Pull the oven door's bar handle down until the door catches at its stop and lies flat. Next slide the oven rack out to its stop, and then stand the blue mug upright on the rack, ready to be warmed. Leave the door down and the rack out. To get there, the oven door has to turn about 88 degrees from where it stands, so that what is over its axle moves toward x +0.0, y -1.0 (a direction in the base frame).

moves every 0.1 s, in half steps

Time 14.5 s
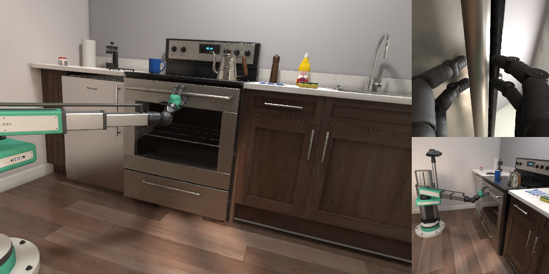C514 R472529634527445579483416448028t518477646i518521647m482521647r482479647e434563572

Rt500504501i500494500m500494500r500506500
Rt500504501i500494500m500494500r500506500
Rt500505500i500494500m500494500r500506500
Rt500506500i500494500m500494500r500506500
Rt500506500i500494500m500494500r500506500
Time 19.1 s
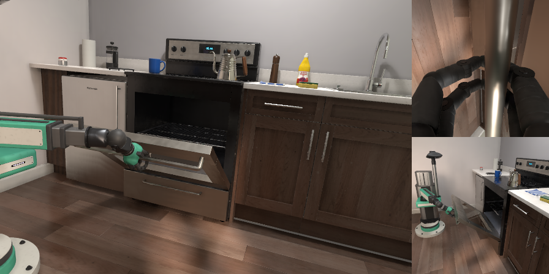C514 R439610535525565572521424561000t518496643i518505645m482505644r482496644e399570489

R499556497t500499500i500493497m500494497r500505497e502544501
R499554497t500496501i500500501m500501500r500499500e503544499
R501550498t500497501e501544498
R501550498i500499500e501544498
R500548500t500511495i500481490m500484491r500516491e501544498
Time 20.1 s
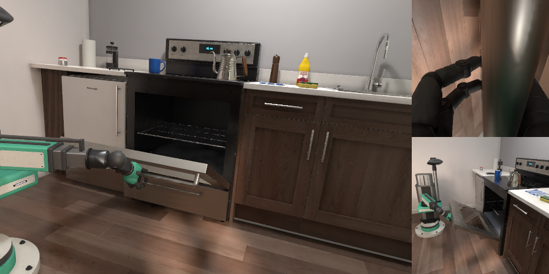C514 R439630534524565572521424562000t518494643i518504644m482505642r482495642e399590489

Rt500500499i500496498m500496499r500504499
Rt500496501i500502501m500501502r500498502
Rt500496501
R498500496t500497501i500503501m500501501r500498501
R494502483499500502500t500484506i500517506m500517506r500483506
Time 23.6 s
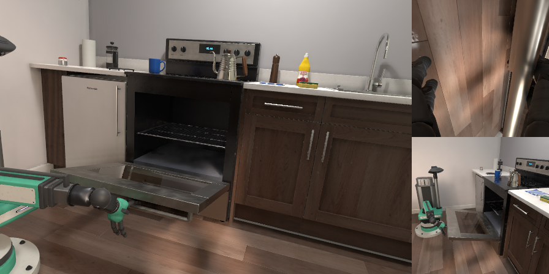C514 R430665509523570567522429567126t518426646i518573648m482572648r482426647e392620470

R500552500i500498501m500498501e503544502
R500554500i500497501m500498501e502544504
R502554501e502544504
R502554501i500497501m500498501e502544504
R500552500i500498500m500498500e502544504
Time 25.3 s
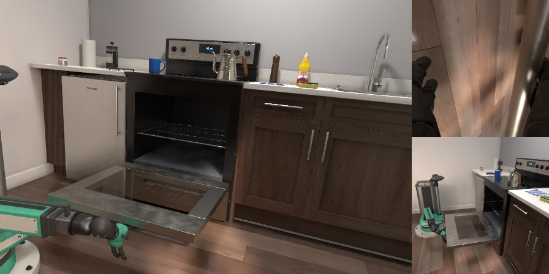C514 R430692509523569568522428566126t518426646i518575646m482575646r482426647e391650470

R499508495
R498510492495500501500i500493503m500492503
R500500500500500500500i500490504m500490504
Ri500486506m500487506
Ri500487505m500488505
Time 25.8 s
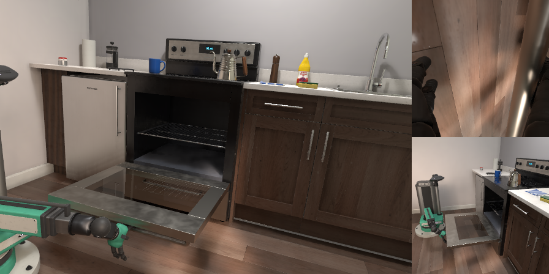C514 R430693509523569568522428566126t518426646i518577645m482576646r482426647e391650470

Ri500489504m500489504
Ri500489504
Rm500489504
R499502497i500490504
R498492492505500499500
R495482481512500495500
R486478455512500495500
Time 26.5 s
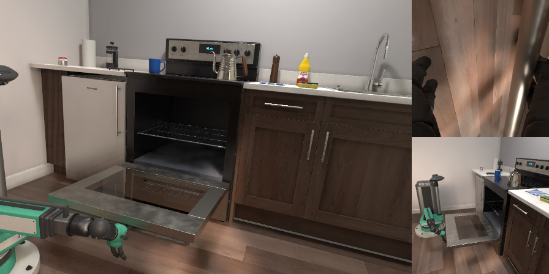C514 R430691509523567570522426564126t518426646i518572648m482571648r482426647e390650467

R478480430511500497500m500495502
R472490412i500495502m500495502
R470500407i500493502
R473502415i500503499m500503499
R475500426i500507497m500507497
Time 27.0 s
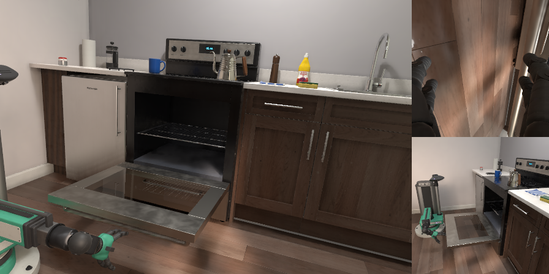C514 R423688486525562574520422559124t518426646i518567649m482567650r482426647e384650449

R484500456
R495500485
Ri500502499m500502499
hold
hold
R500496500
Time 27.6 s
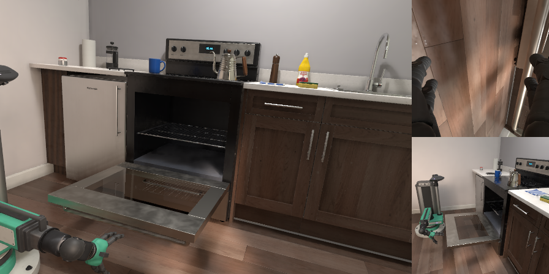C514 R421688481525562574520422559126t518426646i518574647m482574647r482426647e382650444

R500488500e500488500
R500480500e500480500
R500472500e501474498
R500464500e501466498
R500458500e501460498
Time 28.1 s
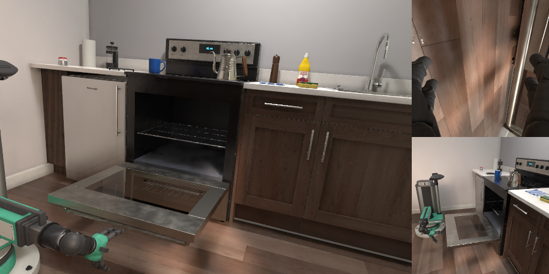C514 R421682481525562574520422559126t518426646i518574647m482574647r482426647e382644444

R500452500e499458497
R500444500e500456496
R500444500e500456496
R500446500e499456497
R500448500e501456498
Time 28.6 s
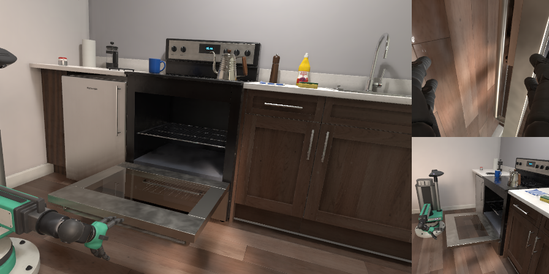C514 R421668481525561575520421557126t518426646i518574647m482574647r482426647e382631444

R500450500e501456498
R500450500e501456498
R500450500e501456498
R500450500e501456498
R500450500e501456498
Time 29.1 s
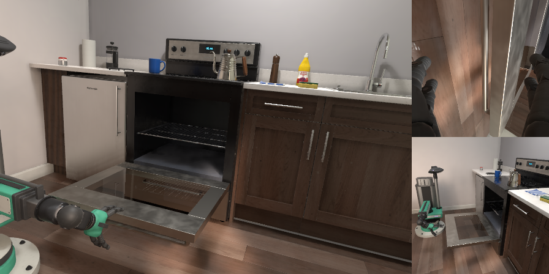C514 R421656481525561575520421557126t518426646i518574647m482574647r482426647e382619444

R500450500e501456498
R500450500e501456498
R500450500e501456498
R500450500e501456498
R500450500e501456498
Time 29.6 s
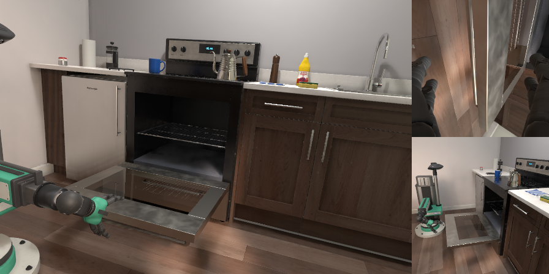C514 R421644481525561575520421558126t518426646i518574647m482574647r482426647e382606444

R500450500e501456498
R500448500e501456498
R500450500e501456498
R500450500e501456498
R502450501e501456498
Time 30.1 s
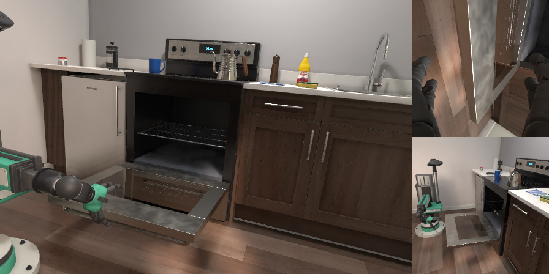C514 R421631481525561575520421558126t518426646i518574647m482574647r482426647e382594443

R500450500e501456498
R500450500e500456500
R500450500e501456498
R500450500e501456498
R500452500e500456500
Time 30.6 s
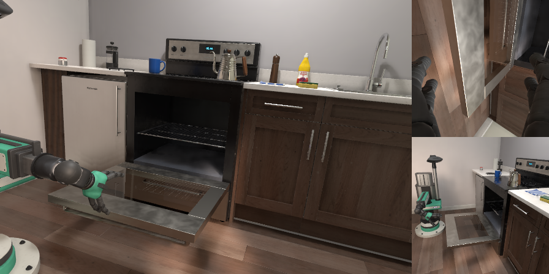C514 R421619481525561575520421558126t518426646i518574647m482574647r482426647e382581444

R500458500e501456503
R500468500e501462503
R500478500e502476501
R500488500e500488500
hold
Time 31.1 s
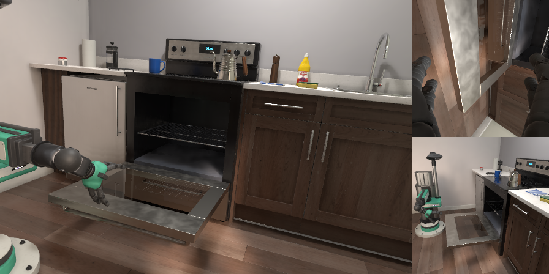C514 R421611481525562574520422559126t518426646i518574647m482574647r482426647e382573444

hold
R501500505t500501500i500499500m500499500r500501500
R507498532t500510500i500491500m500491500r500509500
R514498564t500513500i500488500m500488500r500512500
R519500584t500511500i500489500m500489500r500511500
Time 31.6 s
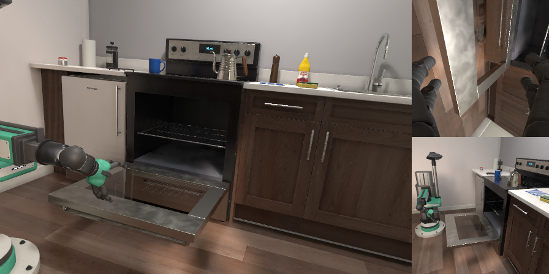C514 R422611486525562574520422559120t518432647i518568647m482568647r482432647e384573450

R522500595t500508500i500489499m500489499r500510499
R523498601t500505500i500489500m500489500r500511500
R525498602t500505500i500489500m500488500r500511500
R523498601t500505500i500488500m500488500r500512500
R522498602t500507500i500488500m500488500r500511500
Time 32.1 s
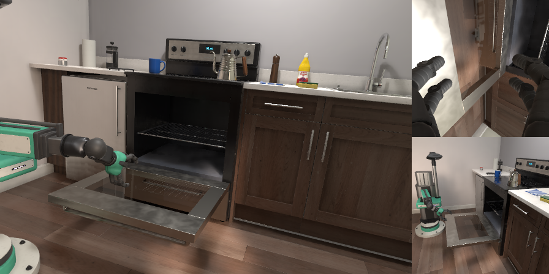C514 R429611515525563574520422559088t518445647i518549647m482549647r482451647e389573472

R522498602t500508500i500488500m500488500r500511500
R523498601t500509500i500488500m500488500r500512500
R525498602t500509500i500488500m500488500r500512500
R525498602t500509500i500495500m500495500r500505500
R523498601t500510500i500495500m500495500r500505500
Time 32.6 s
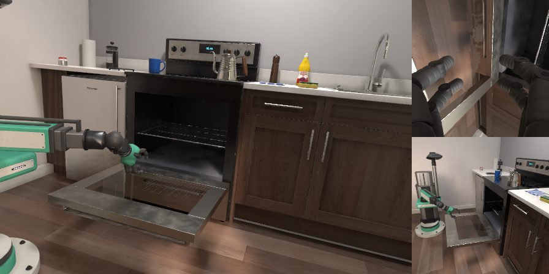C514 R435611543525563574520422559058t518459647i518533647m482532647r482467647e395573495

R523498601t500511500r500503500
R523498601t500507499i500486497m500486497r500514497
R523498601t500502500i500499500m500499500r500502500
R524498603t500507499i500491498m500491498r500510498
R525498602t500502500i500506501m500506501r500495501
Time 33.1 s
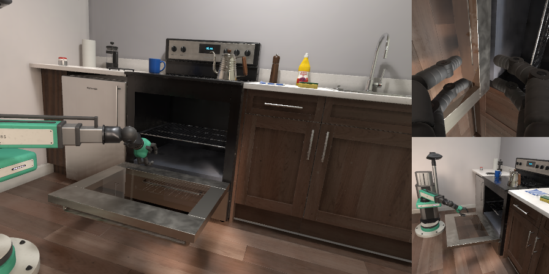C514 R442611572525563574520422559041t518469646i518526646m482525646r482474646e403573519

R523498601
R523498601i500506501
R523500601
R523498601
R525498602
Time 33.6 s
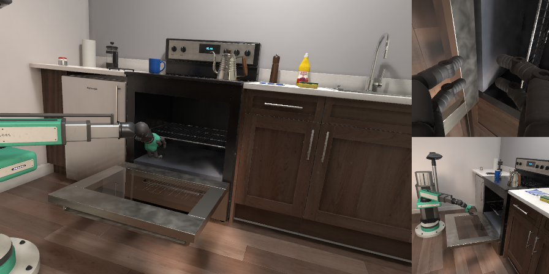C514 R448611600525562574520422559043t518471646i518530646m482530646r482470646e411573543

R525500602
R525500602
R523498601
R526498600
R526500600
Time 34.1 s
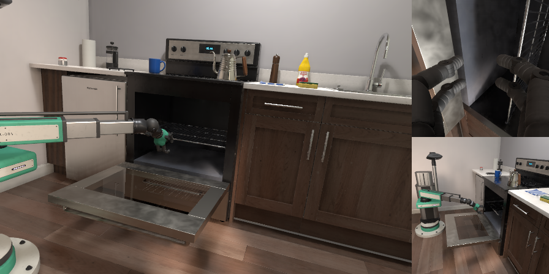C514 R455611628525563574520422559043t518471646i518530646m482530646r482470646e419573569

R527500601
R528498599
R528498592
R526498584
R521500572
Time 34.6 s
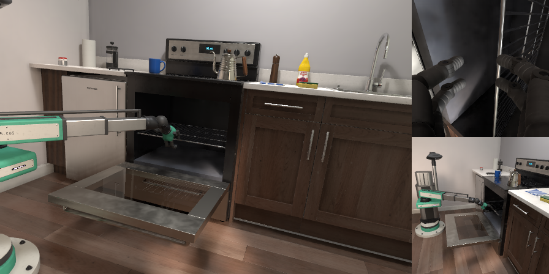C514 R462611652525562574520422559043t518471646i518530646m482530646r482470646e428573593

R519500559
R515498546
R511498536
R507500520
R503500506
